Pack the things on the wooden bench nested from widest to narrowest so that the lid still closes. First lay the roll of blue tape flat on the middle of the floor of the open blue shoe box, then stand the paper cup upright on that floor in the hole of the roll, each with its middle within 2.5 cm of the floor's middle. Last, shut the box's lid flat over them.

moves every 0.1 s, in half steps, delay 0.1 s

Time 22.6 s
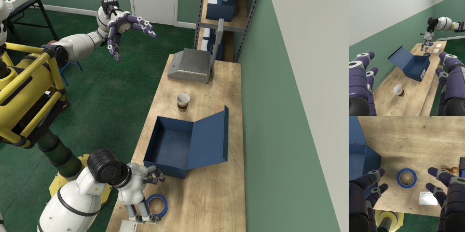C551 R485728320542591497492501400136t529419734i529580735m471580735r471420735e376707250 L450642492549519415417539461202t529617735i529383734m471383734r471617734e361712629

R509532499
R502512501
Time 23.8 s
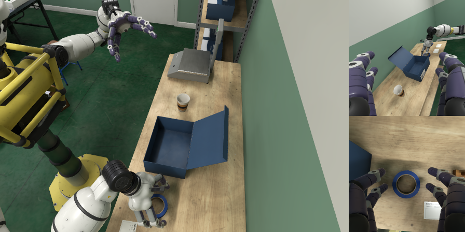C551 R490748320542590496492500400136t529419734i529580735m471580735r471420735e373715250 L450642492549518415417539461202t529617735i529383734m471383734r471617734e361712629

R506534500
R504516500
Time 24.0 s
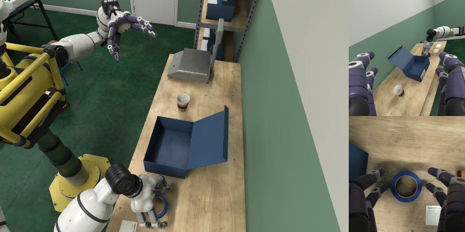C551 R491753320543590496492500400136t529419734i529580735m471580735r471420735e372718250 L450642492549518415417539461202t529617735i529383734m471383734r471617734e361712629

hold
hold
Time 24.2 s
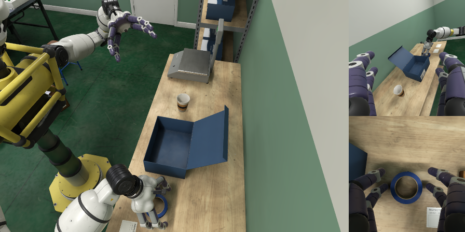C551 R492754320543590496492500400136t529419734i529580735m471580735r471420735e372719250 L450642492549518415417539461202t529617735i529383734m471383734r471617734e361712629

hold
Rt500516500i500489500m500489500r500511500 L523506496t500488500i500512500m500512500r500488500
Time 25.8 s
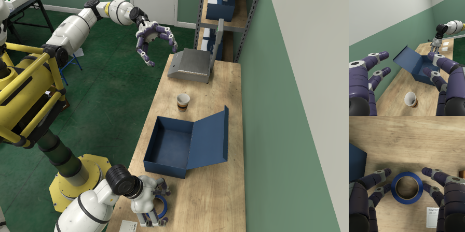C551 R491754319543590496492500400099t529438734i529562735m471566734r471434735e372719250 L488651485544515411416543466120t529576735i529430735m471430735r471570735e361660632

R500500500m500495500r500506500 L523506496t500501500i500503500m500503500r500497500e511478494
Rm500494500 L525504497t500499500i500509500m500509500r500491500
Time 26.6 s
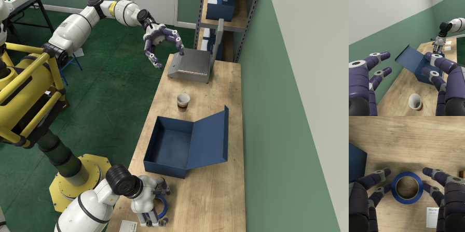C551 R491754319543590496492500400100t529437734i529563735m471566735r471435735e372719250 L498654483544514411417544466109t529568735i529433735m471433735r471567735e369658629

L523506496e522516494
R500494500m500490499 L525508497e519512495
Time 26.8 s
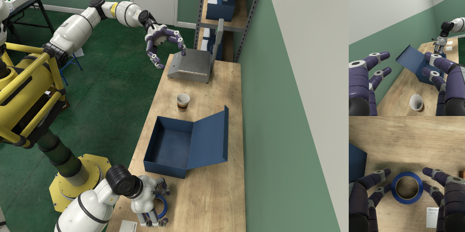C551 R491754319543590496492500400100t529437734i529563735m471566735r471435735e372719250 L501654482544514411417544466109t529568735i529433735m471433735r471567735e371660628

R500488500m500489499r500510499 L529510497e525510491
R500484500 L532510496e525508491
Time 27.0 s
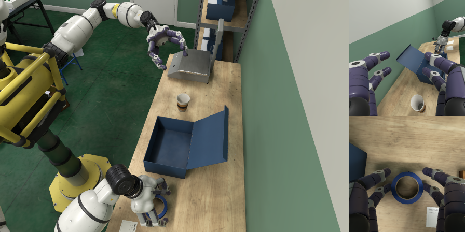C551 R491753319543590496492500400100t529437734i529563735m471566735r471435735e372719250 L503655482544514411417544466110t529568735i529433735m471433735r471567735e373660628

R500484500m500489499 L530512495e525512491
R500484500m500488499r500511499 L530508495e523510492
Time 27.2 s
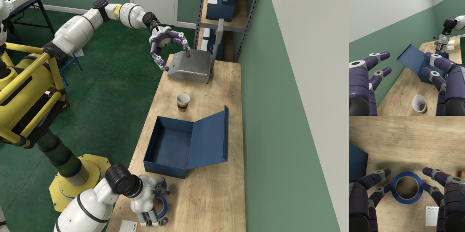C551 R491752319543590496492500400100t529437734i529563735m471566735r471435735e372719250 L506656482544514411417543466110t529568735i529433735m471433735r471567735e375661627

R499484502 L530510495e526508489
R501476503m500487499 L539510494500498500500e529508488
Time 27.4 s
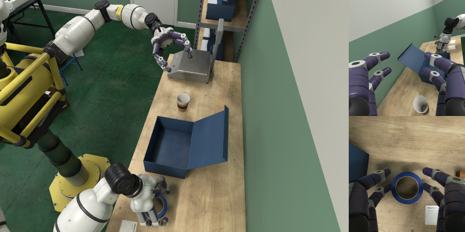C551 R491750319543590496492500400100t529437734i529563735m471565735r471435735e372718250 L509657481544514411417543466110t529568735i529433735m471433735r471567735e378662626

R502448505m500487498r500512498 L563524489500494504500
R503414510m500486498e527456509 L590536486503490510500
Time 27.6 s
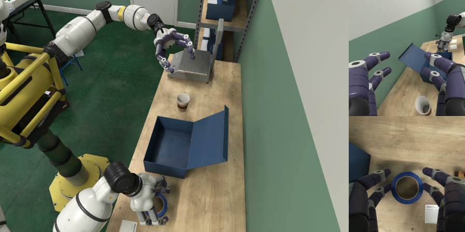C551 R491747320543590496492500400100t529437734i529563735m471565735r471435735e373717250 L514658480544514411417543466110t529568735i529433735m471433735r471567735e381663624

R505402519r500513498e536446517 L592544485505484515500
R508404533e547446532 L582548490507476520500
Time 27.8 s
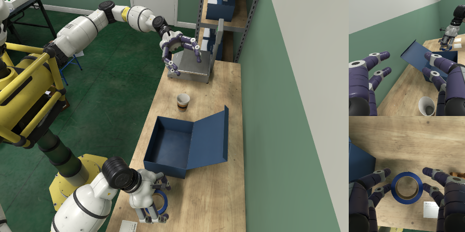C551 R492737321544590496492500400100t529437734i529563735m471564734r471434734e376713251 L524663479546517413416540464110t529568735i529433735m471433735r471567735e388660621

R511408552m500486499r500514499e554450543 L559546493508472523500e524440473
R514420568r500515499e558452554 L538540498509470525500e509434478
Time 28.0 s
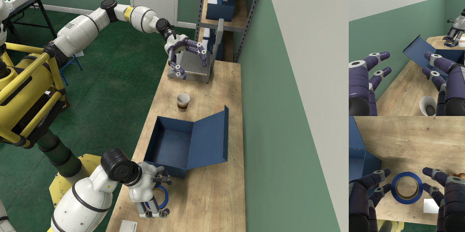C551 R493727325543590497492500400100t529437734i529563735m471565734r471435734e380707254 L533668477551523417416534458110t529568735i529433735m471433735r471567735e393656617

R514440577e555456557 L514534502512470524500e497424480
R518456585m500485499e549440550 L503526503512470524500e491416479
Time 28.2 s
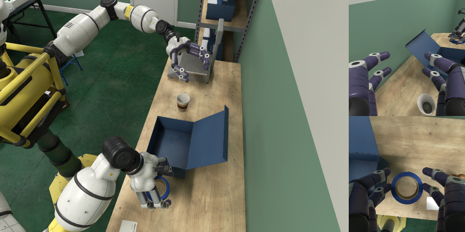C551 R495718335543590497492500400100t529437734i529563735m471565734r471435734e389700262 L536674478557532424418526449110t529568734i529433735m471433735r471567735e395648613

R520470590r500516499e544444550 L494522504512472524500e487412478
R518480594e543464558 L489520506510474523500e490410472
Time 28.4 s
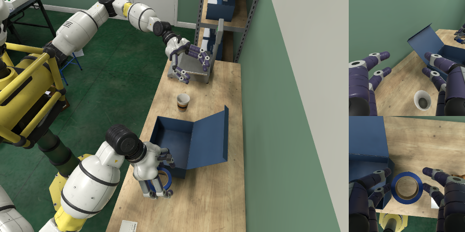C551 R496715341543590496491499400100t529437734i529563735m471565734r471435734e391697265 L536676478560537429420522444110t529568734i529433735m471433735r471567735e394644613

R519490598m500484498r500517498e542484567 L483522506511472526500e486400464
R521494599501500498500e540488572 L479522504511472526500e486394455
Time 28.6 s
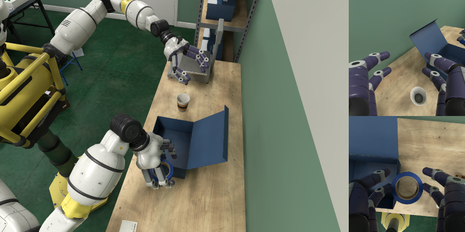C551 R498714352542590496491499400100t529437734i529563735m471565735r471435734e396692271 L535679479562544436424516437110t529568734i529433735m471433735r471567735e393636610

R521498603r500518498e539492576 L478520506513472527500
R522498606m500483498e536488577 L477520508513472527500
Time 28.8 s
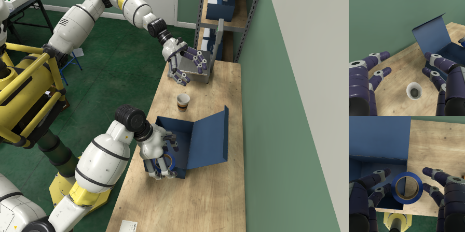C551 R501713362542591495491499400100t529437734i529563735m471565734r471435734e401690279 L533682479564552443429511431110t529568734i529433735m471433735r471567735e392626606

R522500606 L477522508513472527500
R521504603r500519498 L475524507512474529500
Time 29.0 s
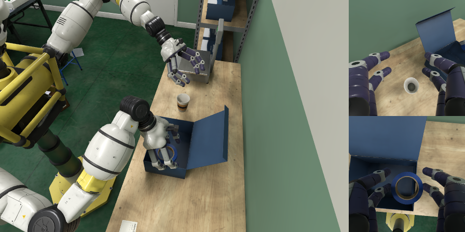C551 R503713373542591495491499400100t529437734i529563735m471565734r471435734e405689288 L530685481564560452436507424110t529568734i529433735m471433735r471567735e391616601

R521508597m500482498 L478522506512474529500
R520512594e519496570 L481524505512474529500
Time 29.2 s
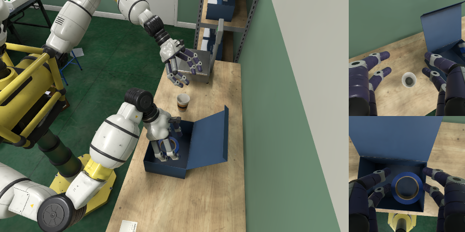C551 R505714384542591495491499400100t529437734i529563735m471565734r471435734e409688298 L528687482562568460442504418110t529568734i529433735m471433735r471567735e391609595

R515516575r500520498e513498553 L480524503511474526500e516448438
R510518545m500481498 L480524503511474526500e525478454
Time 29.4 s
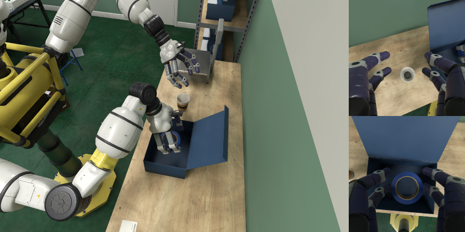C551 R508716395542591495491499400100t529437734i529563735m471565734r471435734e412686310 L525691483557577470453501412110t529568734i529433735m471433735r471567735e393600586

R504518523 L481534505510474528500e540506464
Rr500521498 L486546503510474528500e552522471
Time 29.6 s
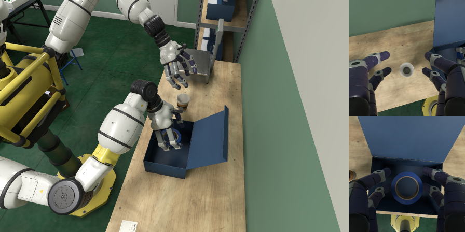C551 R508717398542591495491498400100t529437734i529563735m471565734r471435734e412686311 L523693484553581476459500409110t529568734i529433735m471433735r471567735e394600584

Rm500480498 L496566500508480523500e560536474
L503586497507486516500e557532471
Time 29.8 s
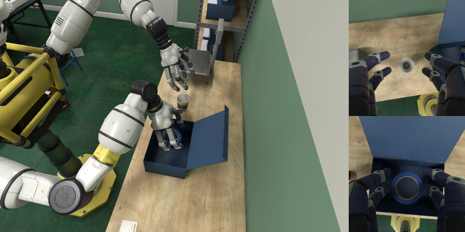C551 R508718398543590495491499400100t529437734i529563735m471565734r471435734e412687311 L522699484547587484468499405110t529568734i529433735m471433735r471567735e399602581

Rr500522498 L510586497504492510500e545524473
L510564497502496505500e529516481
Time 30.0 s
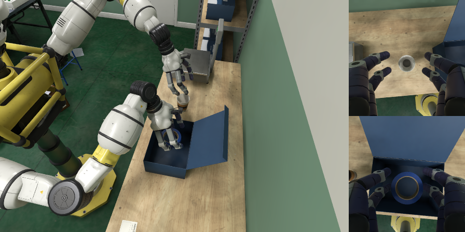C551 R508718398543590496491499400100t529437734i529563735m471565734r471435734e412688311 L522709484543590488473500404110t529568734i529433735m471433735r471567735e405605578

Rm500479498 L504530500
Rr500523498 L500510500
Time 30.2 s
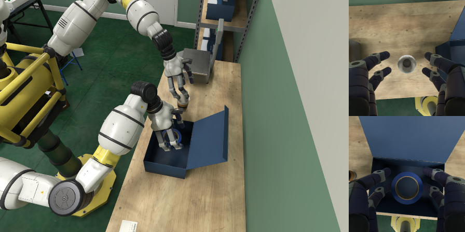C551 R508718398543590496491500400100t529437734i529563735m471565734r471435735e412688311 L523714484541590489474500403110t529568734i529433735m471433735r471567735e409607576

Rm500478498r500523497
hold
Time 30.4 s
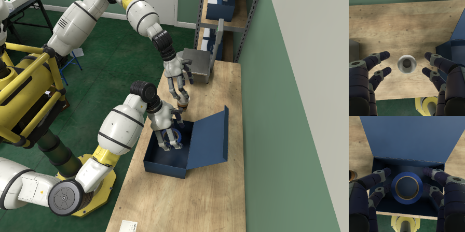C551 R508718398543590496491500400100t529437734i529563735m471565735r471436735e412688311 L523715484542590489474500404110t529568734i529433735m471433735r471567735e409607576

R500500500r500523497
hold
R499510502m500477498r500524497 L503508499
R499526502 L505526498e512516503
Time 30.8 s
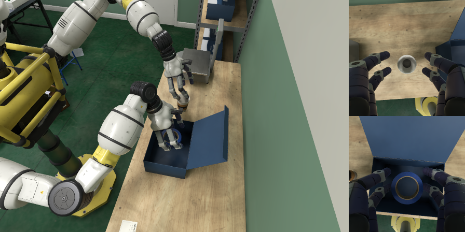C551 R508718398543590496491500400100t529437734i529563735m471565735r471436735e412688310 L523715484542590489473500404110t529568734i529433735m471433735r471567735e409607576

R502550501m500476497 L510546497e524540510
R504572501 L516566498e530546506
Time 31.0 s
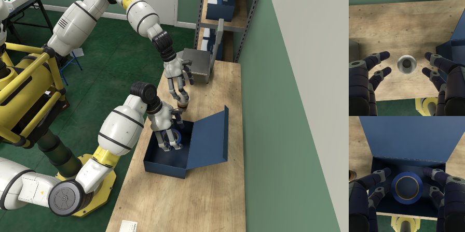C551 R508720398543590496491500400100t529437734i529563735m471565735r471436735e412689310 L523717484542590489473500404110t529568734i529433735m471433735r471567735e410609576

R501586503 L519574497e529538497
R502586501m500475497r500525497 L515572495e525526491
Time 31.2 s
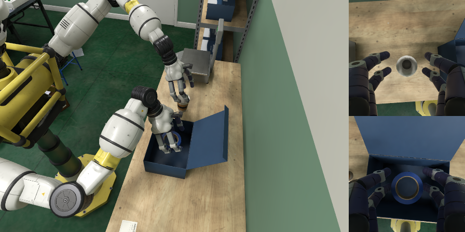C551 R509730399543590496491499400100t529437734i529563735m471565735r471436735e411696310 L526726484541590489474500404110t529568734i529433735m471433735r471567735e415615575

R501582498r500525496 L510558496e521520491
R498580499 L508544497
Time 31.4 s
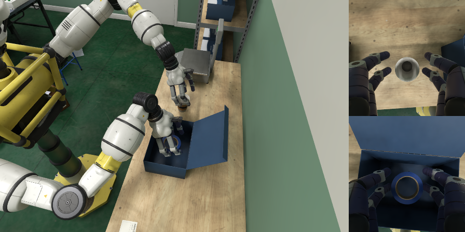C551 R509737399543590496491499400100t529437734i529563735m471565735r471436735e411698309 L527731483541590489474500404110t529568734i529433735m471433735r471567735e417617575

R500568500m500474496r500526496 L505526498
R498552499 L500512500
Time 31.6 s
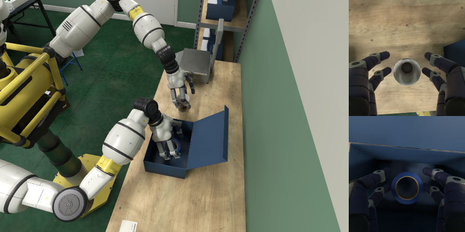C551 R509747399543590496491499400100t529437734i529563735m471565735r471436735e409706308 L528737483541590489474500404110t529568734i529433735m471433735r471567735e419619573

R500526500 L500500500
R497510501m500473496
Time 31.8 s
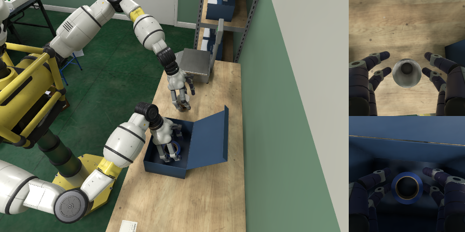C551 R509751398543590496491499400100t529437734i529563735m471565735r471436735e409707308 L528738483542590489474500404110t529568734i529433735m471433735r471567735e419619573

R499502502
R500500500r500527496
